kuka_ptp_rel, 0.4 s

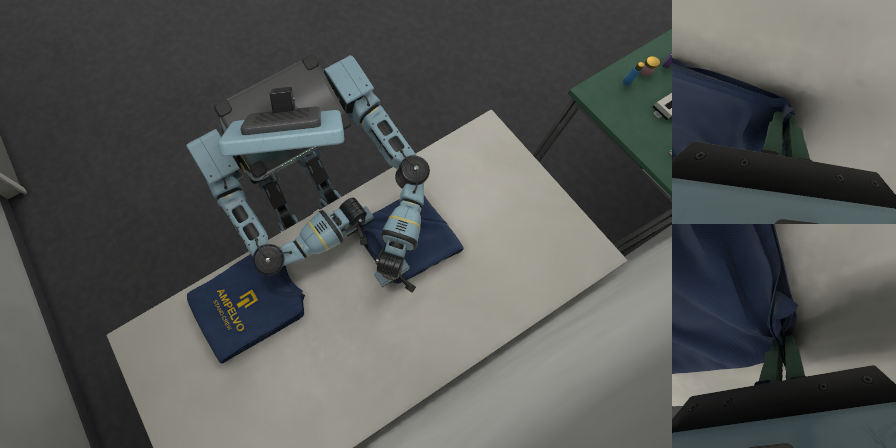R joints 96 6 -86 101 70 -87 94, 386 79 28, -1 14 -99, -2 -99 -14, 6. L joints 105 9 -87 61 -105 91 52, 601 79 28, -1 12 -99, 0 -99 -12, 6. Torso joints 402. Base. Camera 889 -231 1623, -33 14 -93, 52 85 -5

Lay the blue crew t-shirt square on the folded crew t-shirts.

R: PTP_REL {A1 3.64, A2 -3.37, A3 2.85, A4 -1.59, A5 4.32, A6 -5.67, A7 1.44}
R: GRIP(4.3)
L: PTP_REL {A1 2.39, A2 3.21, A3 2.64, A4 3.69, A5 2.64, A6 2.06, A7 -0.23}
L: GRIP(4.5)
